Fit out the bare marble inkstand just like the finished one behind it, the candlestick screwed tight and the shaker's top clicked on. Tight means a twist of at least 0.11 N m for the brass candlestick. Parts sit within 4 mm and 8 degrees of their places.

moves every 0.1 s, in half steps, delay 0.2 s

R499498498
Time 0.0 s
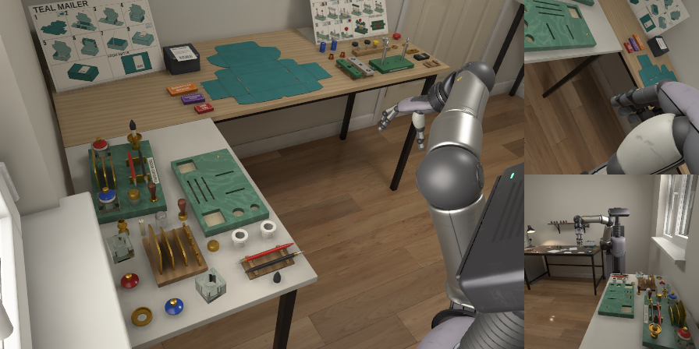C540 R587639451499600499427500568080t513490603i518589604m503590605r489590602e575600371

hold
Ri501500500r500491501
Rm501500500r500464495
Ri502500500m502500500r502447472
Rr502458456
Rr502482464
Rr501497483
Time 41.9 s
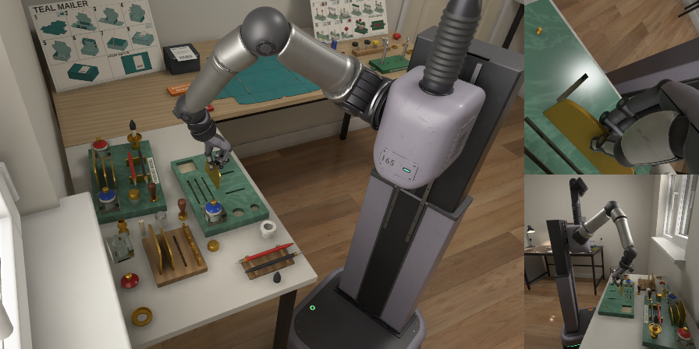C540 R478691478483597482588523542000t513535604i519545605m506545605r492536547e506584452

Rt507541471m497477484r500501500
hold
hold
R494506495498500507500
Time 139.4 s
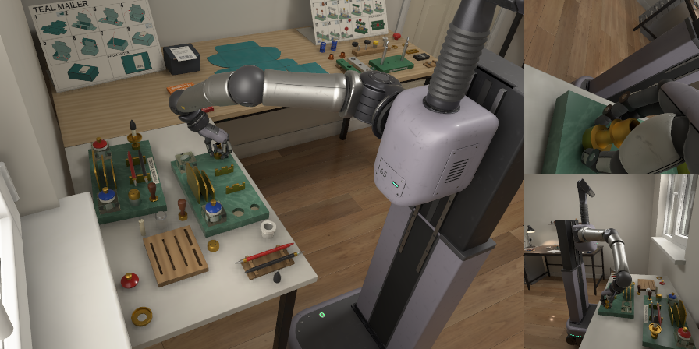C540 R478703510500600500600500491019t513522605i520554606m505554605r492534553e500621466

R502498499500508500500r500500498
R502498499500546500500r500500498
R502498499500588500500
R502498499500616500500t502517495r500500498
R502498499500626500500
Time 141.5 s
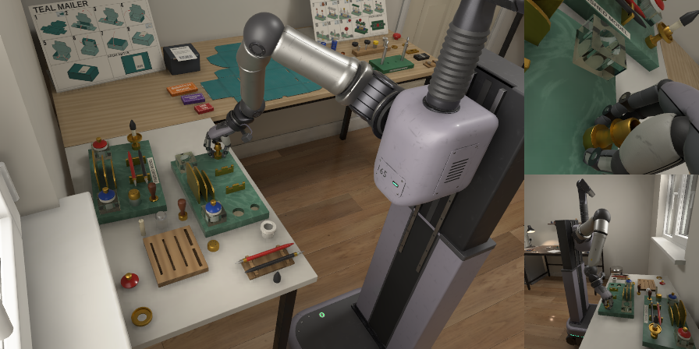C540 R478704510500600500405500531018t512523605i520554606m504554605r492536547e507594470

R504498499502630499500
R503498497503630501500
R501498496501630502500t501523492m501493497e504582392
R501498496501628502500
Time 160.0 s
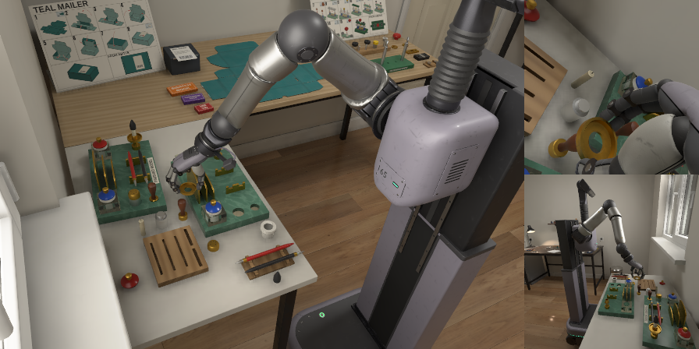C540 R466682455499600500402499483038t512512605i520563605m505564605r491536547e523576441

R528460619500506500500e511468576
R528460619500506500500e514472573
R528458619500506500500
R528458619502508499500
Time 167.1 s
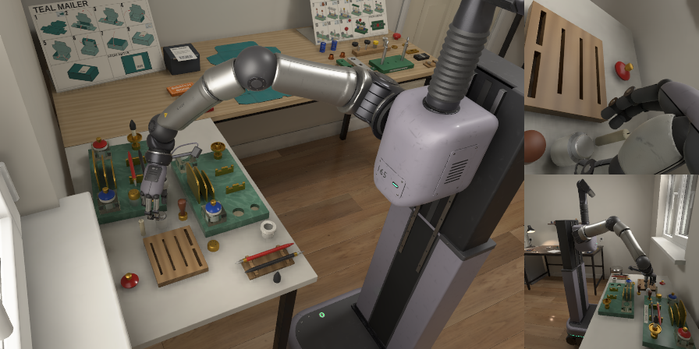C540 R447696443500600500478500402043t513511605i520567605m506567605r492534556e504604454

R503546501t500505500i500495500e490534514
R501540502t500505500i500495500m500495500
R502524499t500505500i500495500m500495500
R502510499t500505500i500495500m500495500
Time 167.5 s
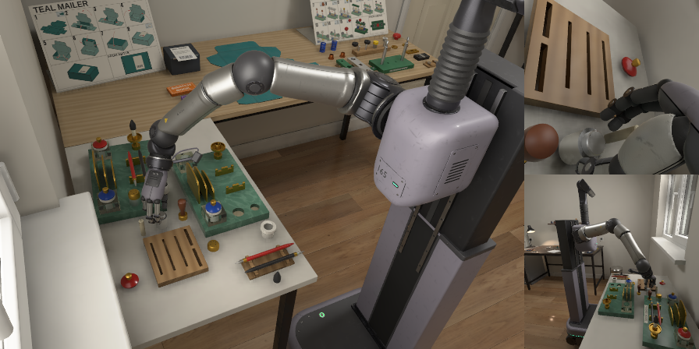C540 R447703443500600500478500402035t513515605i520563605m506563605r492534556e502609456

Rt500505500i500495500m500495500
Rt500505500i500495500m500495500
Rt500500499i500495500m500499500
Rt500506498i500498499m500497498
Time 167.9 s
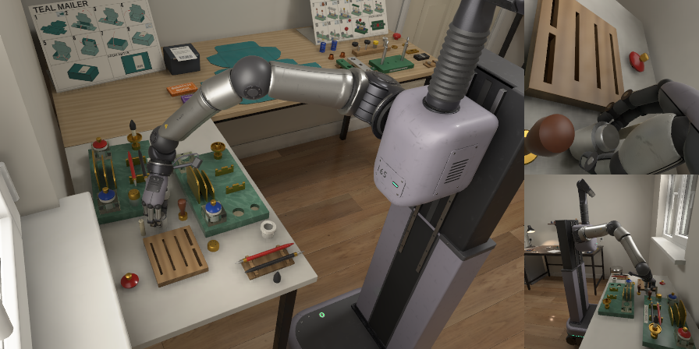C540 R447705443500600500478500402026t513519605i520558606m506558606r492534556e502610456

Rt501513497i500497499m499495498r500500498
R504498499t501518496i499495498m499493497
R504498501t501516496i499494498r500500497
Ri499493498
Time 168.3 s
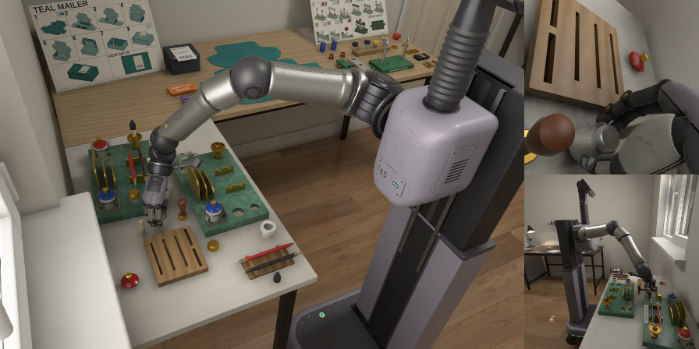C540 R447705443500600500478500402024t513520604i520557605m505557605r492534555e502610456

Rr500500498
Rr500500498
hold
Rr500500498
R502488499
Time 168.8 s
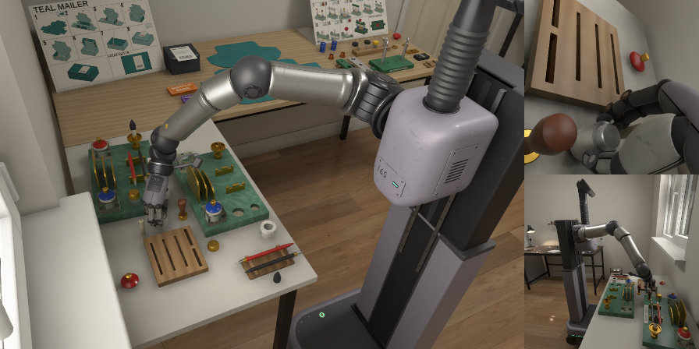C540 R447705444500600500478500402023t513521604i520557605m505557605r492534551e502610456

R502470499500498500500r500500498
R502442499500490500500
R501412497500480500500
R510394499500468500500r499501499
R521390502500462500500
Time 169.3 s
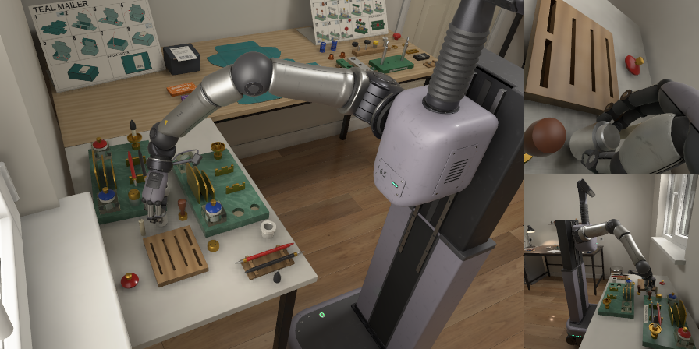C540 R447697444500600500484500401023t513521604i520557605m505557605r492534549e503605456

R547406509500458500500
R575432512500458500500r500501499
R600460517500458500500e534430502
R615478519500460500500e537434503
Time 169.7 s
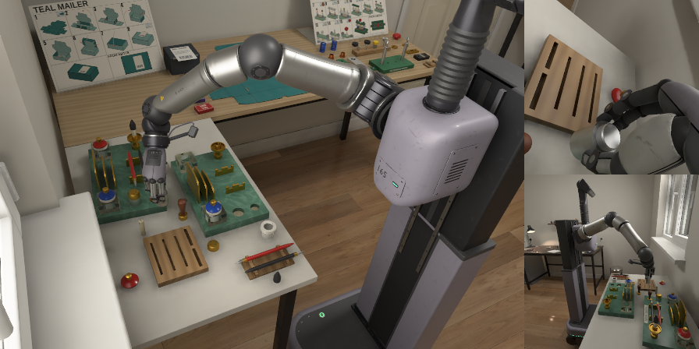C540 R454680445500600500508500400023t513521604i520557605m505557605r491535548e508593454

R622490521499460498500e537440503
R626494522501460497500e538446501
R624502522502460499500
R622512521502462499500
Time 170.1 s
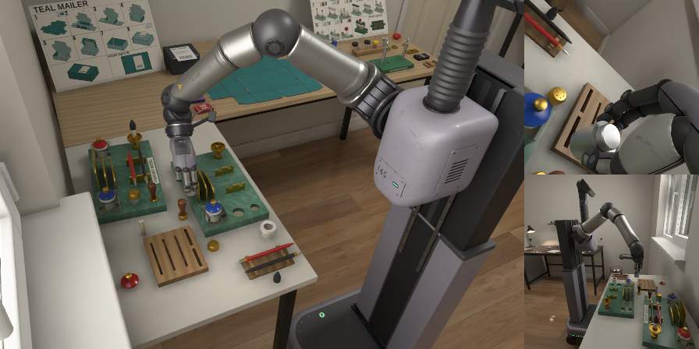C540 R472677448500600499530500404023t513521604i520557605m505557605r491536547e514581455

R604538518500468500500
R575570512499476498500
R544586507499486498500
R521580502
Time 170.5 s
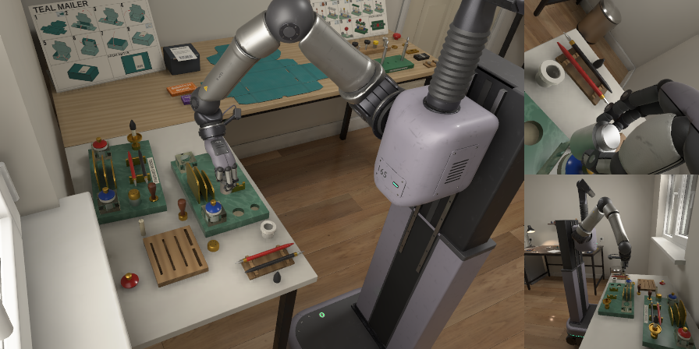C540 R492681451499600500550500413023t513521604i520557605m505557605r491536547e517578455

R508554500
R504526499
hold
R501500497
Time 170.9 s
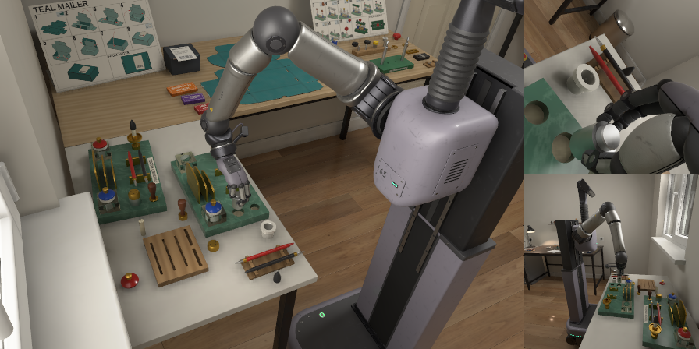C540 R496694452500600500553499415023t513521604i520557605m505557605r491536547e511585456

hold
hold
hold
R503510503e495506510
R504520507e490514514
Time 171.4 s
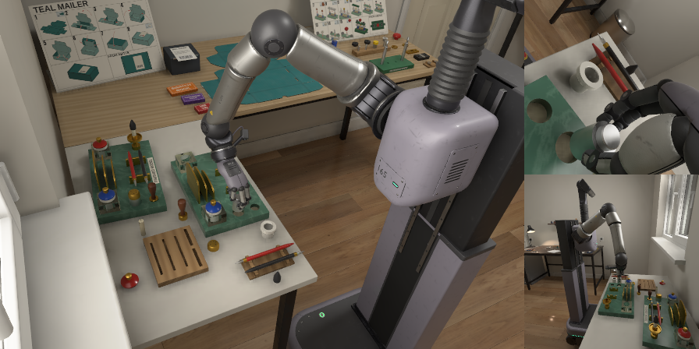C540 R496695452500600500553500415023t513521604i520557605m505557605r491536547e511586456

R504522507e489516512
R503516503e492512507
R502512499
R504514499
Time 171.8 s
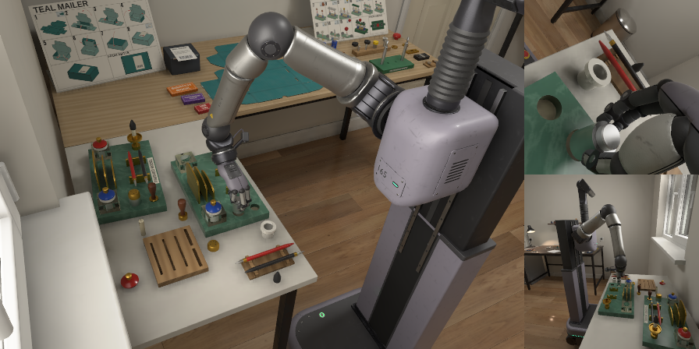C540 R496698453500600500553500415023t513521604i520557605m505557605r491536547e510588458

R502516499
R502516499
hold
R502504499i498492498m501493498
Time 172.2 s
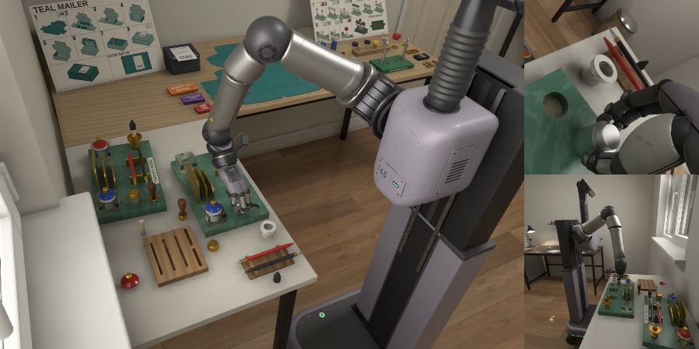C540 R496701453500600500553500415023t513521604i520557605m505557605r491536547e508590458

hold
hold
hold
Rt501507499i500496499m500496499
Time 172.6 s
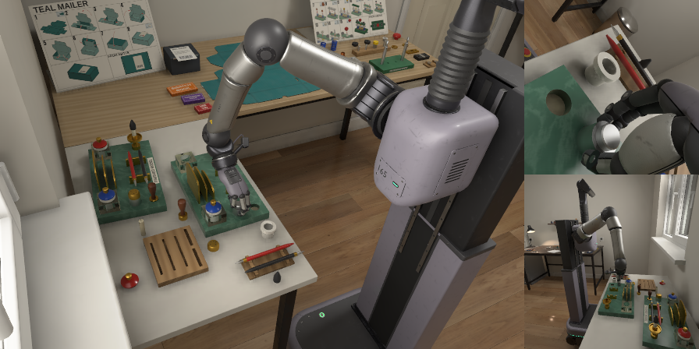C540 R496702453500600500553500415023t512521604i519557605m506557605r491536547e508591458

Rt501500500i501500500m499500500
Rt500499500i500502500m500501500
Rt500498500i499503500m500503500
Rt500497500i499504500m500504500
Rt500494500i500506500m500507500r500499502
Rt500495500r500499504
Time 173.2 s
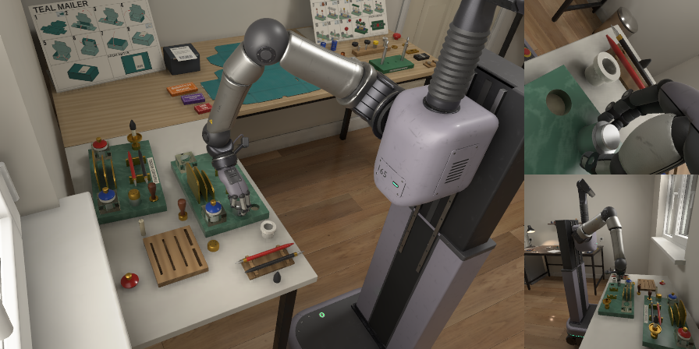C540 R496702453500600500553500415029t512518605i519560605m506560606r491536547e508591458

Rr500498505
Rr500499505
Rr500499504
hold
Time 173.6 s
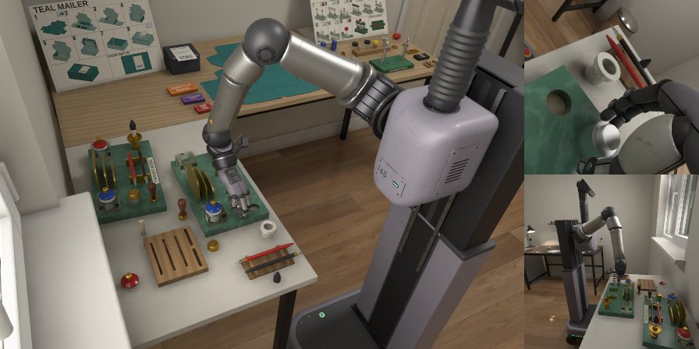C540 R496702453500600500553500415039t512513605i519565605m506566606r491534553e508591458

Rr500500502
R501480497
R501448497
R493424483500494500500
R480418456500486500500
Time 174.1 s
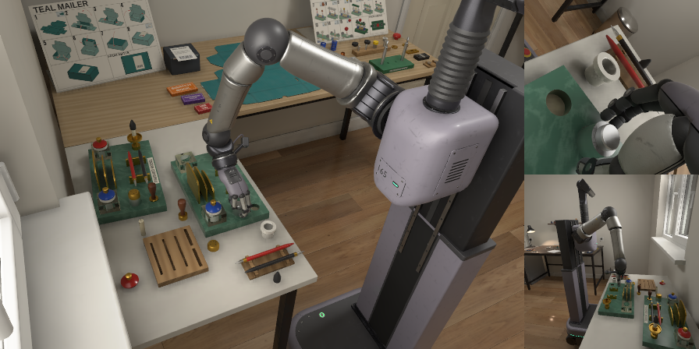C540 R496700453500600500553500415039t512513605i519565605m506566606r491534555e509588458

R464428425502476499500
R451440402502468499500e521492439
R446460393500462500500t500498500i501502500m500501500
R449482396500460500500
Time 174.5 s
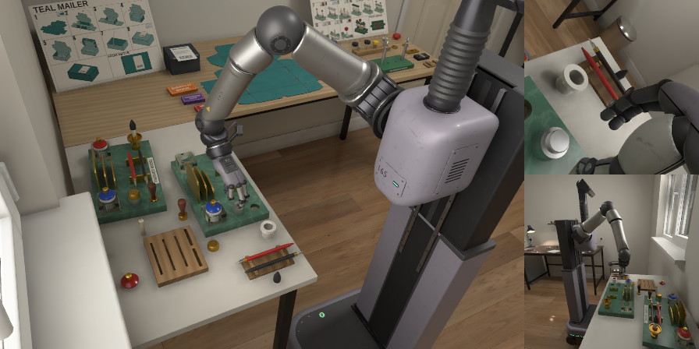C540 R490685442500600500564500423040t512513605i519565605m506566606r491534556e515582448

R460522418500458500500
R478570448498458501500
R493596477498464501500
R500592494498472501500
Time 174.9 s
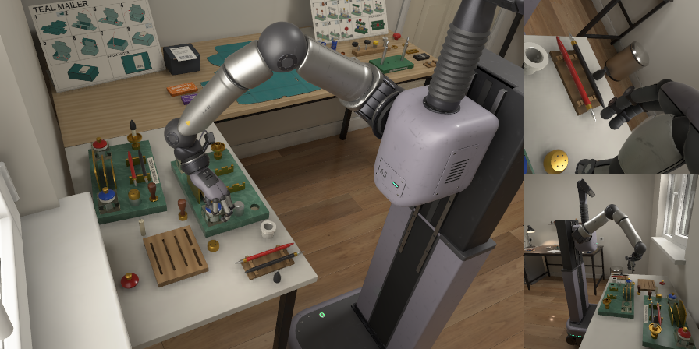C540 R483686428500600501579500439042t512512605i520567605m506567606r491534556e513592439

R502564499501482502500
R502532499
hold
hold
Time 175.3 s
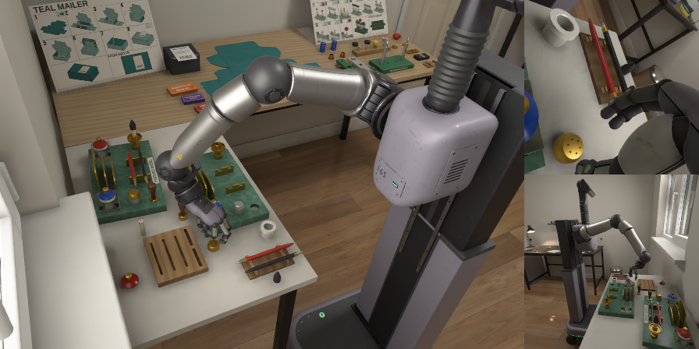C540 R482701426500600500588500453043t512511605i520567605m506567606r491534556e509603437

hold
R503518503
R502536506t500505500i500496500m500495500
R502546506i500495500m500494500
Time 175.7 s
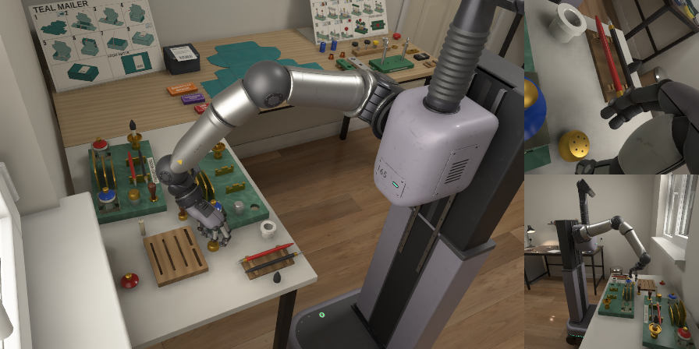C540 R482702426500600500588500453043t512511605i520567605m506567606r491534556e509603437

R501542502498500501500t500505500i500495500m500494500
R502526499t500505500i500495500m500494500e490522509
Rt500504500i500495500m500494500
Rt500504500i500495500m500494500
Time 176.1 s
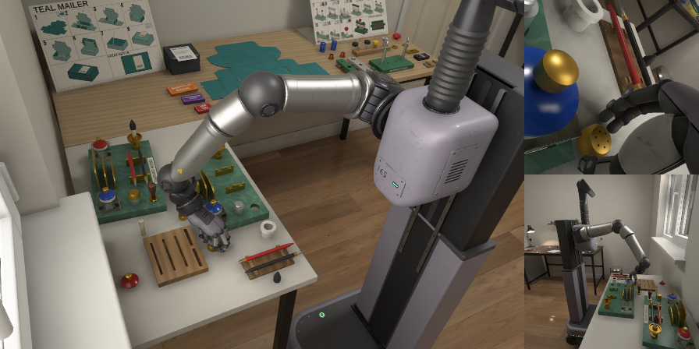C540 R482710427500600500589500453029t512517605i520560605m506559606r491534556e507609438

Rt500505500i500495500m500494500
Rt500500499i500495500m500500499
Rt500503499i499499500m500498499
Rt501508498i499499499m499496498r500500499
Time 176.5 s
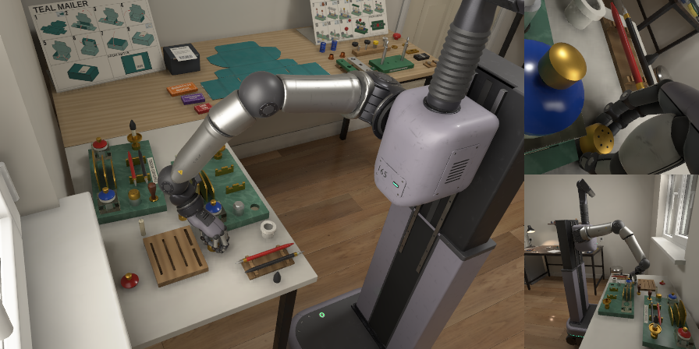C540 R482710427500600499589500453026t512518605i521556606m506556606r491534556e507609438

R501498502t501512498i499497499m499494498r500500497
R502482499
R502460499500504500500
R502426499500514500500t500509499i499495499r500500498
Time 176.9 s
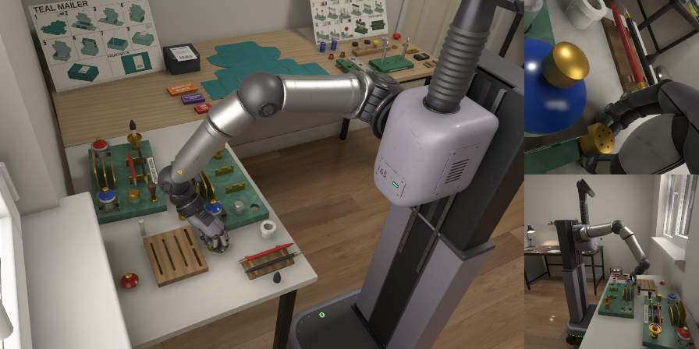C540 R482709427500600500588500453024t513520604i520557605m505556605r491534553e507609438

R506402506500524500500r500500498
R519400528500532500500
R534414555502536499500i500496499r500500498e529404541
R548438580502538499500
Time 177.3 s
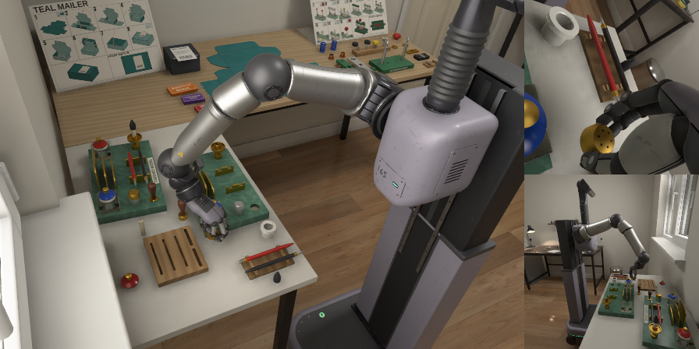C540 R483695429500600500582500443024t512519605i520556605m505556605r491534551e510595440

R554460594500536500500t500510498r500501498
R557484597500536500500
R553504590499536498500
R538526562501530497500r500501498
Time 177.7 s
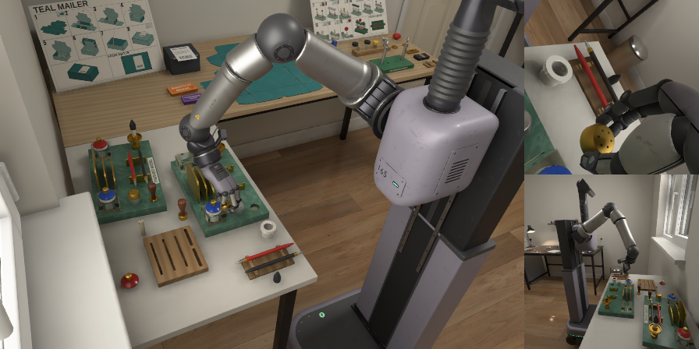C540 R492686444499600500567500425024t512519605i520556605m505556605r491535549e515582450

R521538533502522499500
R507532510502512499500
hold
R501502497500502500500
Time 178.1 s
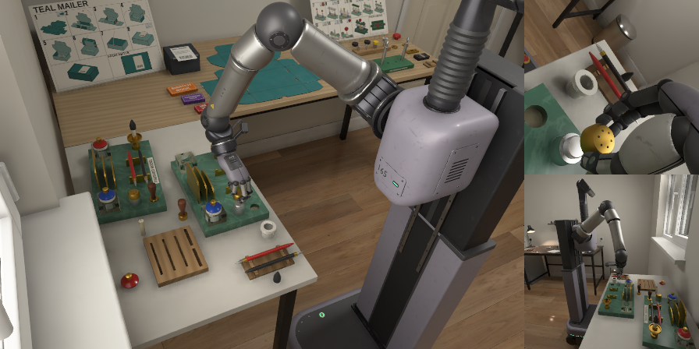C540 R497692453500600500554500416024t512519605i520556605m505556605r491535547e513583456

hold
R502498499
R502500499
R502510499
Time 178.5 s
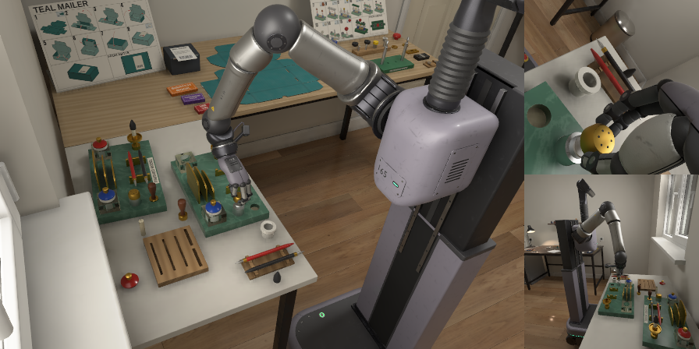C540 R497692453500600500553500415024t512519605i520556605m505556605r491535547e513583457

R502518499
R502520499m501496499r500501500
R501516497
R501514497
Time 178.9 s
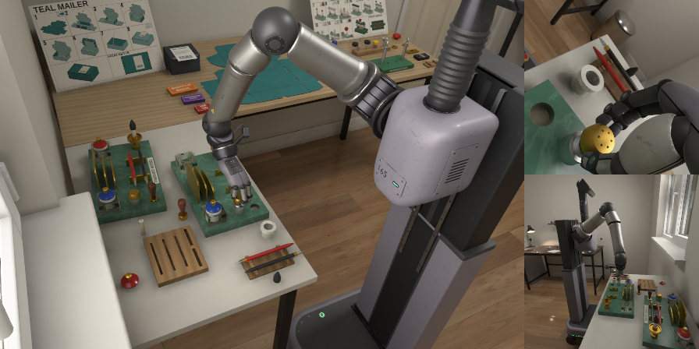C540 R497695453500600500553500415024t512519605i520556605m505556605r491536547e511585457

R502516499
R502512499
hold
hold
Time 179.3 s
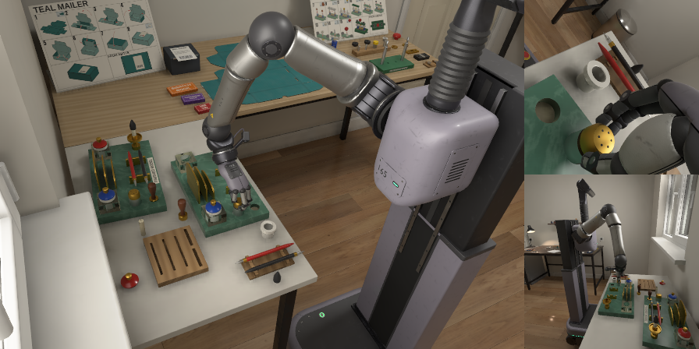C540 R497698453500600500553500415024t512519605i520556605m506556606r491536547e510588457

hold
Rt501505499i499498499m500497499
Rt501500500i500500501m500499500
Rt500499500i500502500m500502500
Rt500498500i500503500m500503500
Rt500497500i500504500m500504500
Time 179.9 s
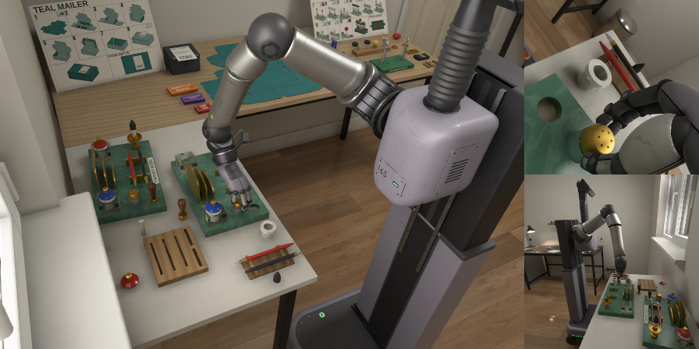C540 R497698453500600500553500415026t512518605i520557606m506557606r491536547e510588457

Rt500495500i500506500m500506500r500499502
Rt500497500r500498505
Rt501499500r500498506
Rt501501500r500499505
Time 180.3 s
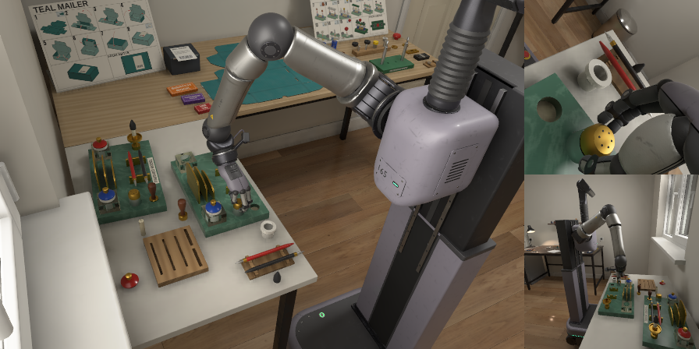C540 R497698453500600500553500415035t512514605i520562606m506562606r491536548e510588457

Rr500499503
Rr500500502
hold
R502494499r500500501
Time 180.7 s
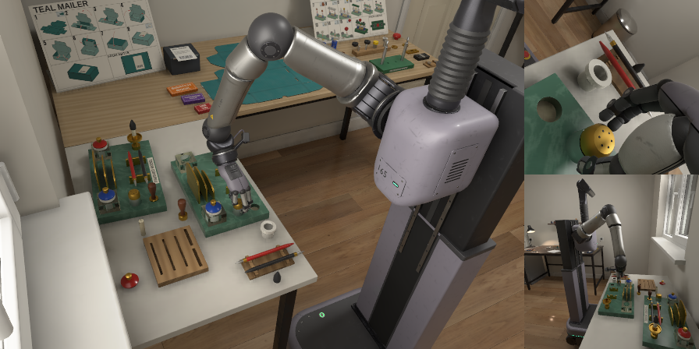C540 R497698453500600500553500415036t512515605i520564605m506564606r491534555e510588457

R502486499e506490506
R502478499t500510500i500491500m499490500
R502472499t500513500i500487500m499487500
R502474499t500513500i500487500m500487500
R501480497t501507498i499496499m500496498
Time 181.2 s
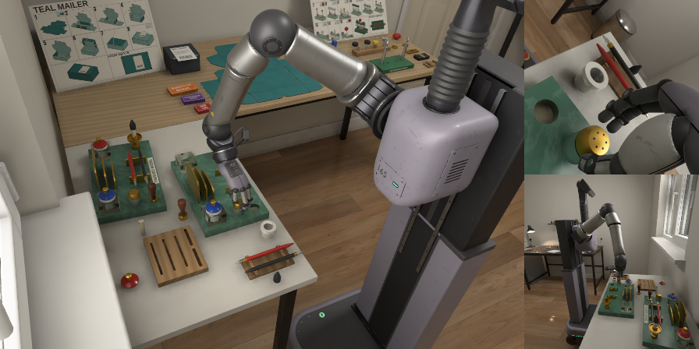C540 R497695453500600500553500415022t512522605i520557606m505556606r491534555e511585458

Rt502521492i498490496m499490495r500500498
Rt500505498i499496499m500496499r501500500
R500500500t501514495i499491498m500492498r500500499
Rt502513494i499491497m500492497r500500498
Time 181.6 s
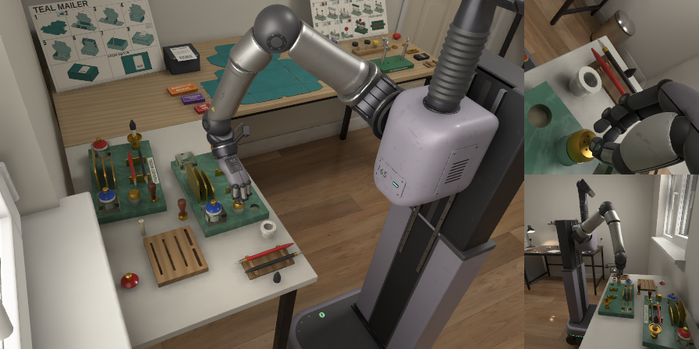C540 R497693453500600500553500415000t513537601i519547604m505546603r492534554e513584457

R502502499t504524486i498486494m499488493
R502502499t499491503i501503501m500505502r500500502
R502504499
R501504497t498488505
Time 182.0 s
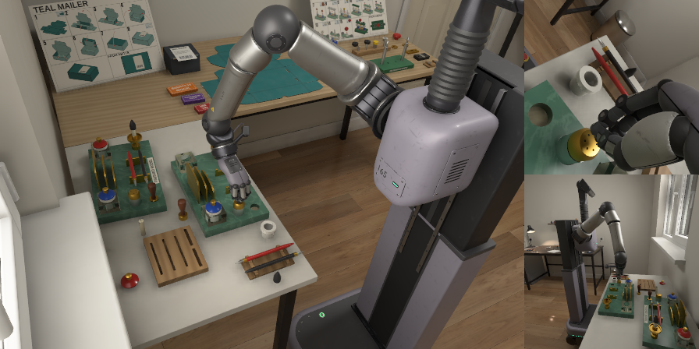C540 R497693453500600500553500415000t514542600i522543604m505542602r492534553e512584457

R501508497
R502510499t500498501
R502514499
R502518499
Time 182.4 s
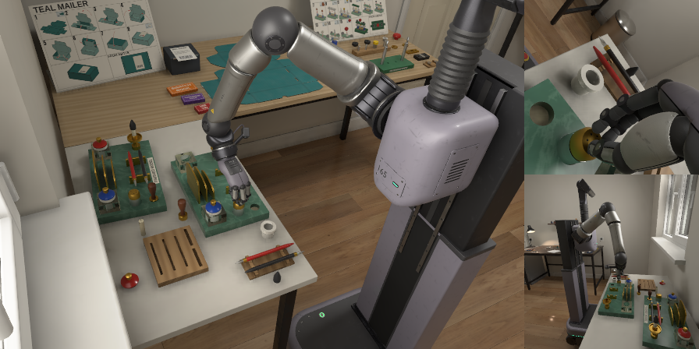C540 R497694453500600500553500415005t512530605i520548605m505548605r492534556e512585457

R502524499
R500528500m500502502
R500528500
R500530500t502502500i499500501m501502503
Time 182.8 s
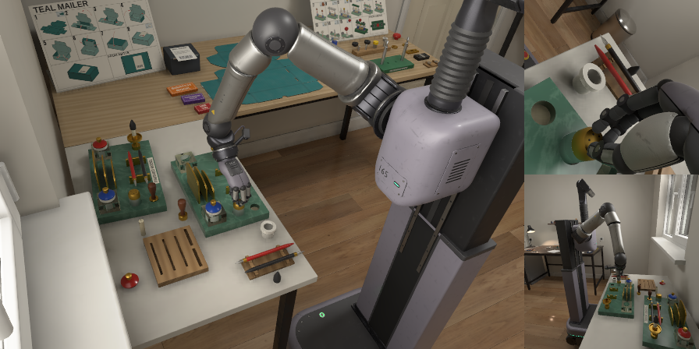C540 R497695453499600500553500415005t512529605i520548605m505547604r492534556e511586457

R500522500m501503503
R500510500
R500498500m501504504
R501488502
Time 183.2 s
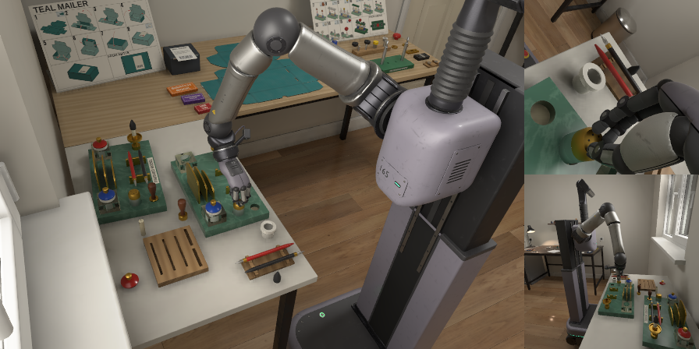C540 R497695452499600500553501415005t512529605i520548606m505546604r492534556e511585457

R503482501t502494499i500509499m500514503
R502484499t500483499i500517499m501524500
Rt499484500m499515498
Rm499505498
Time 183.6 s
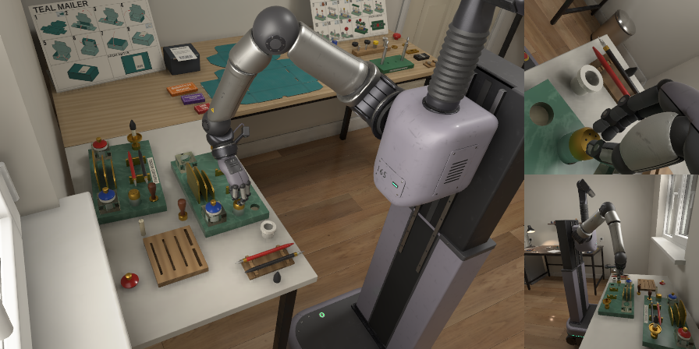C540 R497693453500600500553500415021t514524604i519556605m506560607r492534556e513584457

hold
hold
hold
hold
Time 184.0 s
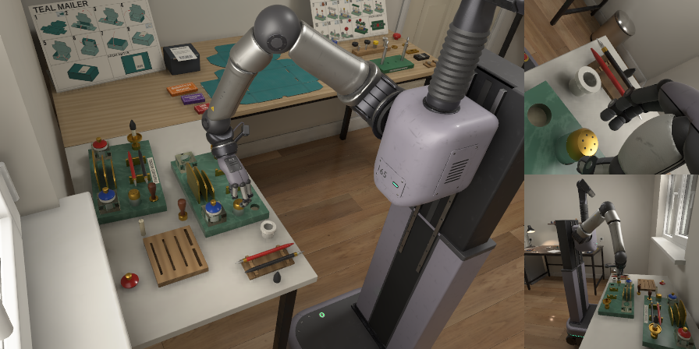C540 R497692453500600500553500415039t513514604i519565605m505565605r492534556e513584456

hold
R502502499
R502512499
R502524499t500505500i500496500m500496500
R502530499t500506500m500495500e485522511
R502530499i500496500m500495500
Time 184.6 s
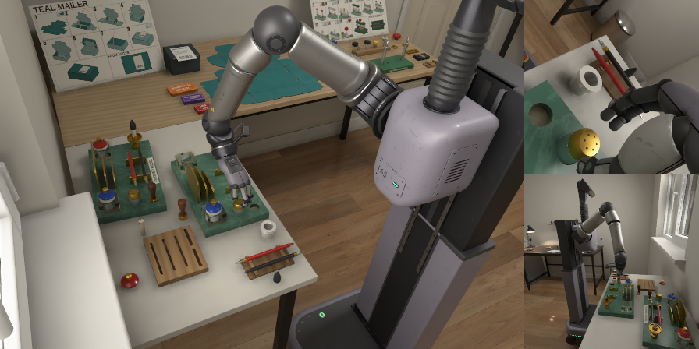C540 R497694453500600500553500415037t513515604i519564605m505564605r492534556e512585457

R502520499t500504500i500496500m500495500
Rt500504500i501496500m500495500
Rt500499500i501496500m500495500
Ri500496500m500500499
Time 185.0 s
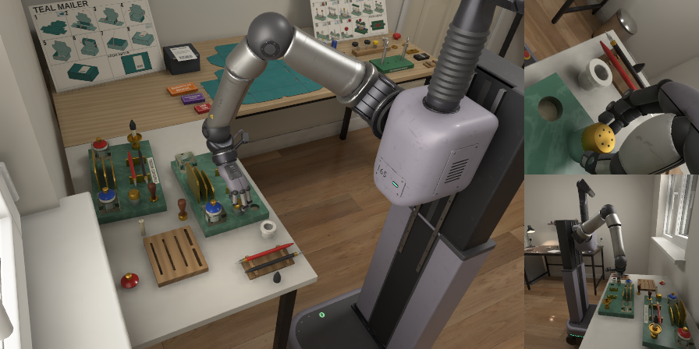C540 R497698453500600500553500416026t513520605i520559605m505558606r492534556e510588458

R502496499t500504499i499500500m500499499
R502494499t501510498i499500500m500497499r500500499
R502492499t501513498i500498500m500495499r500500497
R501490497t500509498i500497499
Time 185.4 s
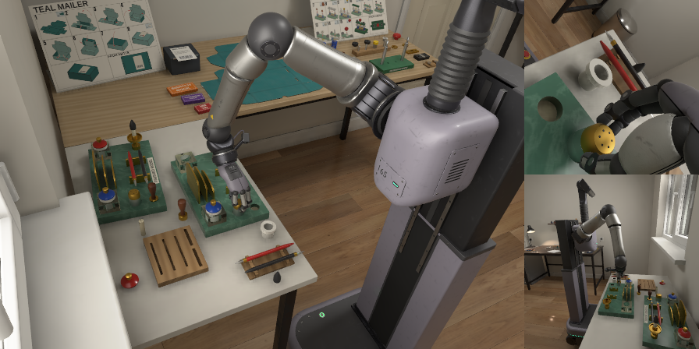C540 R497698453500600500553500415025t513520604i520558605m505558605r492534555e510588458

Rt500507499i500496499
Rm500494498r500500498
Rt500508498i499496499r500500498
Rr500500498
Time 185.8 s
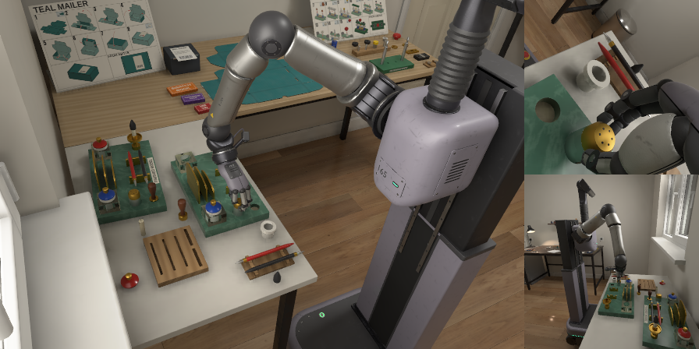C540 R497697453500600500553500415024t513521605i520558605m505557605r492534552e510587458

Rr500500498
Rt501509498r500500498
R502500499r500501498
R502504499t501510498r500501498
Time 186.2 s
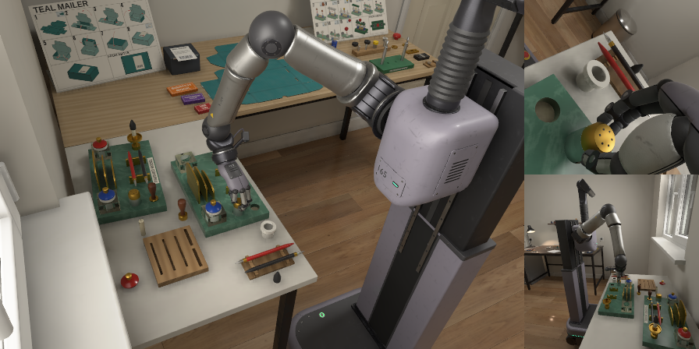C540 R497697453500600500553500415024t513521604i520558605m505557605r492534550e510587458

R502506499t500505499i500498499m500497499r500500499
R502506499t499500500i500499500m500500501r500499501
Rt500498500i500501500m500502500
Rt500497500i500503500m500503500
